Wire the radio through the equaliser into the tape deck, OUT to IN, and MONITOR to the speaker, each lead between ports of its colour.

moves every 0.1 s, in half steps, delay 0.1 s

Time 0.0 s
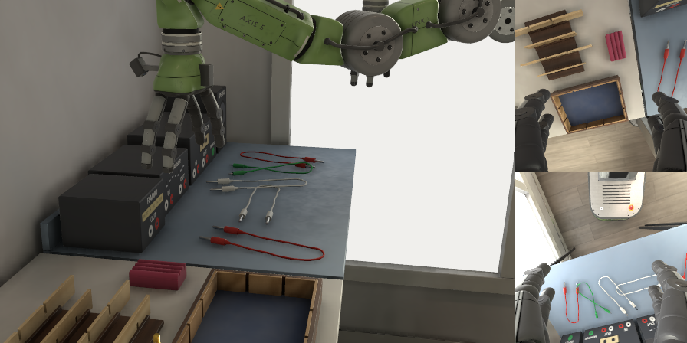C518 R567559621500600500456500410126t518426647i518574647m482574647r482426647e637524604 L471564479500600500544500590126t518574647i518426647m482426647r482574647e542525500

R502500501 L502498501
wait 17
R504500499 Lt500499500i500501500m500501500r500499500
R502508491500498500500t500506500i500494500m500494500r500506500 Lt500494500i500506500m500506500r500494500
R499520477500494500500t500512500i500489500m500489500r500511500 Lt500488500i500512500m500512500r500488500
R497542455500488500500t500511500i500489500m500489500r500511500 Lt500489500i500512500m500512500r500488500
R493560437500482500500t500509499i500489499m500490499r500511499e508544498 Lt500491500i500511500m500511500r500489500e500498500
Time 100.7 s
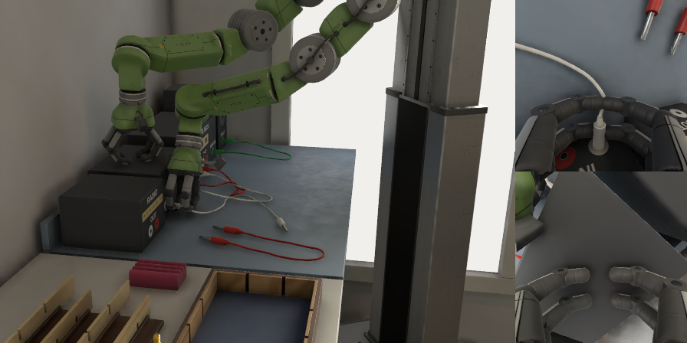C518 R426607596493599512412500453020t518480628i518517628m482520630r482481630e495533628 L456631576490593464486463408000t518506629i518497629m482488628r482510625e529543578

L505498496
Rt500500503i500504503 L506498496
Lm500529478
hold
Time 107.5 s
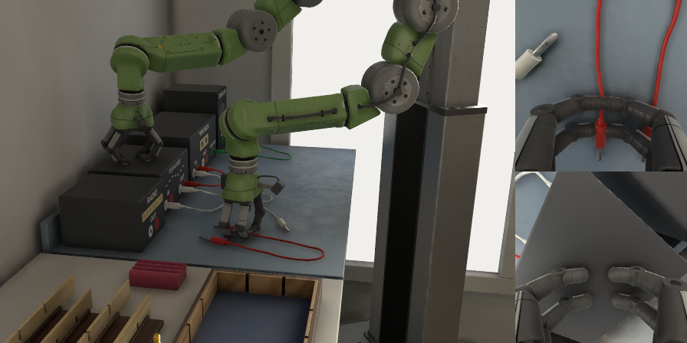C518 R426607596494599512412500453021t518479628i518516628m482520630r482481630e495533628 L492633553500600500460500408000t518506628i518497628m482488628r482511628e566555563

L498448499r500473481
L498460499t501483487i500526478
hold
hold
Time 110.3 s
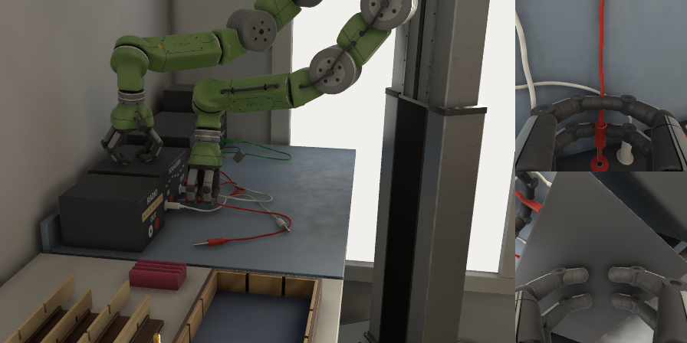C518 R426607596494599512412500453021t518479628i518516628m482520630r482481630e495533628 L467630586494596471484471406000t519506628i518496628m482488628r482511628e540548577

L464500504501502503500
L459498506
L456496507
L453494508500500500500
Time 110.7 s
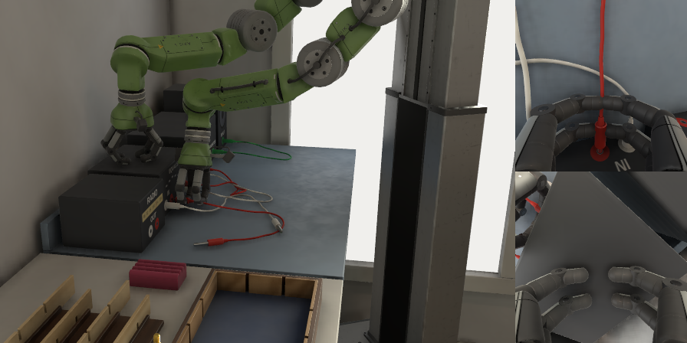C518 R426607596493599512412500453021t518479628i518516628m482520630r482481630e495533628 L461630587494596471484471406000t519506629i518496628m482488628r482511628e533545579

L447492507
L464494504
L467494503
L476496503
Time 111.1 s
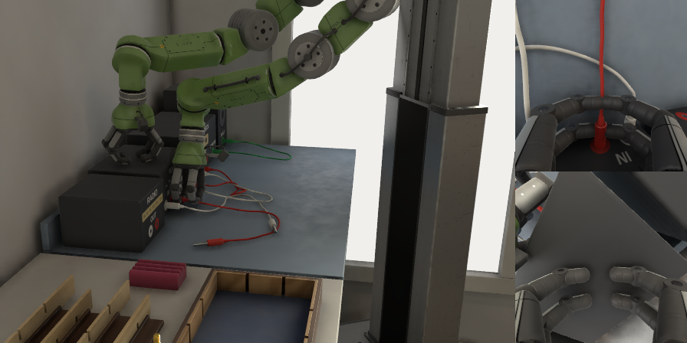C518 R427606596493599512412499453021t518480628i518518628m482520630r482481630e495533628 L458630587494595471484470406000t519506629i518496629m482489628r482511627e528541581

L486496502
L494498499
L501498498
L503498499
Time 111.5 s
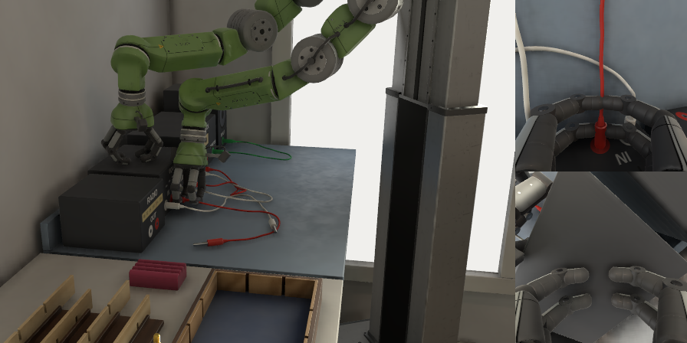C518 R426607596493599512412500453021t518479628i518516628m482520630r482481630e495533628 L459630587493596471484471406000t519506628i518496629m482488628r482511627e530543580

hold
hold
R501512503502500501500r500499500 L498502499
R501506503500500500500t500500503i500505503m500501501 Lt499490492i500518486m500521487r500480488
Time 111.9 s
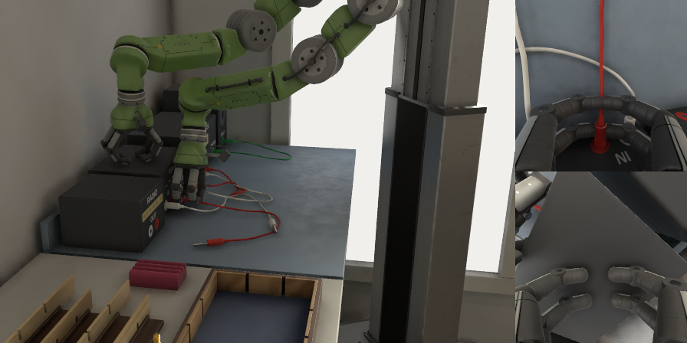C518 R426607596494599512412500453021t518478628i518516628m482520630r482480630e495533628 L459630587493596471484471406000t519506628i518496629m482488629r482511628e531543580

Rt500499503i500506503m500503501r500497501 L497500501t500504499i500499497m500505497r500496498
Rt500498502i500507502r500497500 Lt500514503i500484502m500492502r500508503
Rt500497502i500507502m500503500 L496502498t500515504i500481503m500490502r500510503
Ri500507503r500498500 L496502498t499514503i500481503m500490502r500511503
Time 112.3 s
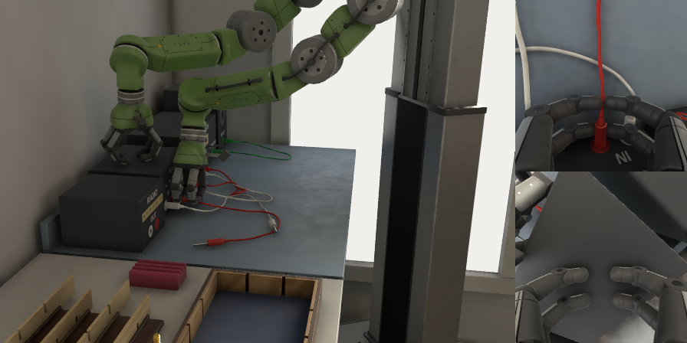C518 R426606596494599511412500453024t518479629i518519628m482522631r482478630e495533628 L458630587493596471484471406009t519514630i518490629m482485629r482514629e531543580

Rt500497503i500507503 Lt500505500i500491501m500494501r500506501
R504504502i500508504 L502498501t500500499i500498500m500498500
R504498502504500502500t500497504i500508504 L507488504i500502500
R504488502505498503500i500508504 L512476504
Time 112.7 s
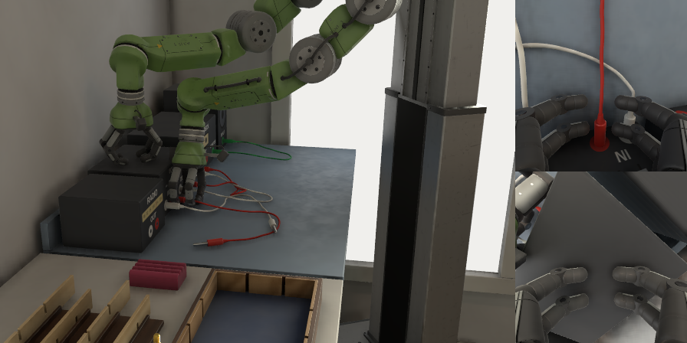C518 R426606596494599511412500453028t518478629i518521629m482524631r482477630e495534629 L458629587493596471484471406029t519522631i518477631m482478631r482522631e530543580

R504476493505488503500t500497503i500507503 L518466496504500502500m500501500r500499500
R503468481504472502500t500499501i500503501 L527464482506498505500
R502478465504454505500t500501499i500497499 L542472452511496505500
R502492456506444505500t500504498i500495498m500497500r500502500 L556480421515490505500
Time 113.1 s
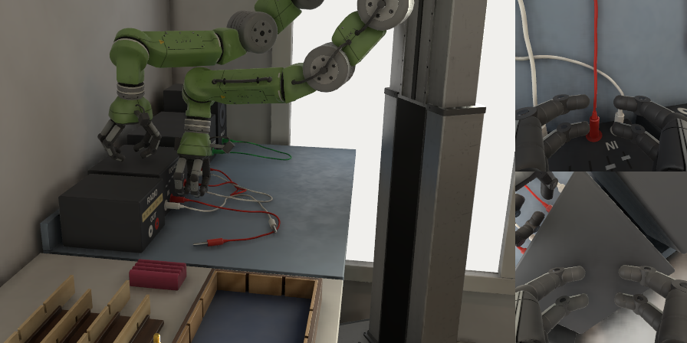C518 R425602594492599513417500445038t518474633i518528633m482524631r482477630e496534628 L461624586492596474485473405026t519521631i518479631m482479631r482521631e538547577

R501500462504452505500t500503498i500496498m500497499 L560482400517482502500
R499500475503468504500t500507496i500491495m500491496r500509496 L556478394520474497500
R501502489502484501500t500499499i500498499m500498499r500501499 L551476391519470494500
R501500498500494500500t500504498i500491497m500492497r500508497 L548478392517468493500
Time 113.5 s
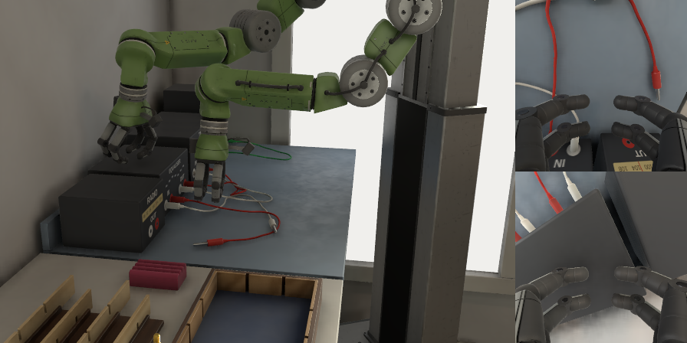C518 R425602586484598512441500420025t518480629i518521629m482518629r482481629e497533624 L474618565493599487499487401026t519521631i518479631m482479631r482521631e554552567

Rt500499502i500501502m500503502r500497502 L546482400517468493500
Rt500502500i500497500m500498500r500503500 L543484412514470494500
Rt500498501i500503502m500505502r500496502 L532488433509478496500
L522494457506488496500
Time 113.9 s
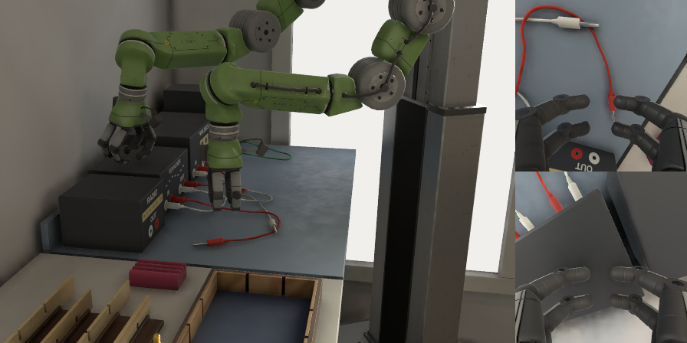C518 R425602586484598512441500419022t518481630i518519629m482517629r482483629e497533624 L483615545499600498520499402026t519521631i518479631m482479631r482521631e559552562

L510496480503494499500
Rm500502501r500498501
hold
hold
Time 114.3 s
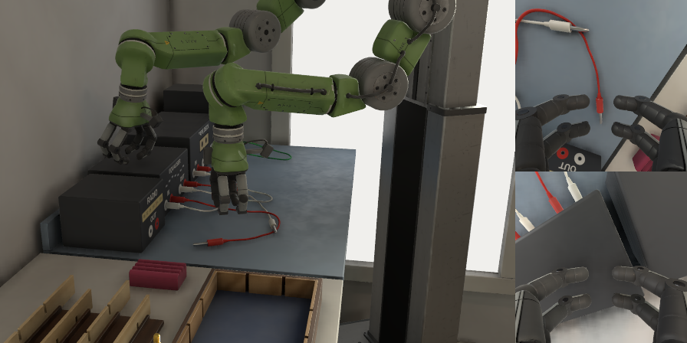C518 R425602586484598512441500419026t518479630i518520630m482521630r482480630e497533624 L485614541500600500524501403026t519521631i518479631m482479631r482521631e560552561

hold
hold
R504500500 L504498502
L505498503
hold
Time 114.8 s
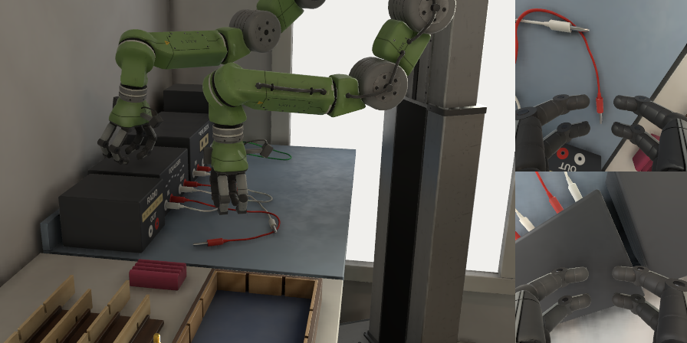C518 R425602586484598512441500419026t518479630i518521630m482521631r482479631e498533624 L485614541500600500524500403026t519521631i518479631m482479631r482521631e560552561

hold
hold
L499510502500498500500
L498526504500494500500
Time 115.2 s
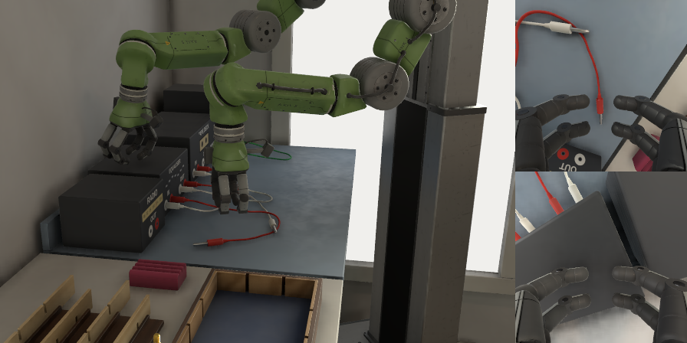C518 R425602586484598512441500419026t518479630i518521630m482521631r482479631e498533624 L485614541500600500524500403026t519521631i518479631m482479631r482521631e560552561

L496550503500490500500
L495566504500488500500
L498568504
L501558503499496502500
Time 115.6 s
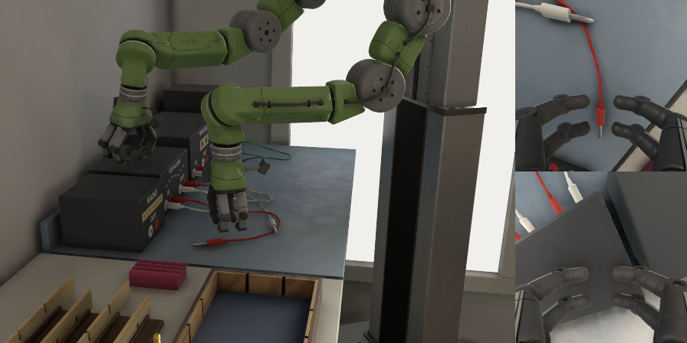C518 R425602586484598512441500419026t518479630i518521630m482521631r482479631e498533624 L484626542501600500531500405026t519521631i518479631m482479631r482521631e559553561

L502542501
L502528501
L502514501
hold
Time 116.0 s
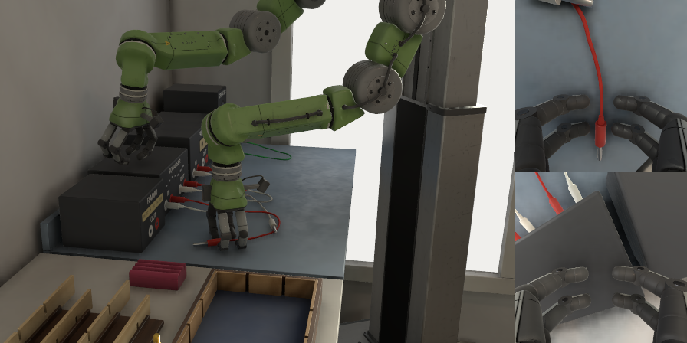C518 R425602586484598512441500419026t518479630i518521630m482521631r482479631e498533624 L484634542500600500532500405026t519521630i518479630m482479630r482521630e557554560

Lt500496500i500505500m500505500r500495500
hold
R500498500 Lt500496500
L504504502t500497500i500504500m500505500r500496500
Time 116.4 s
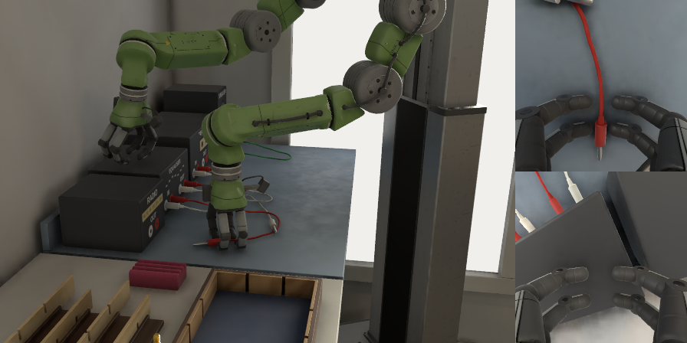C518 R425602586484598512441500419026t518479630i518521630m482521631r482479631e498533624 L484634542500600500532500405019t519518630i518483630m482483630r482517630e557554560

Li500504501r500496501
Lt500497501i500504501m500504501r500496501
Lt500497501i500504501m500504501r500496501
Lt500496500i500504500m500499500r500501500
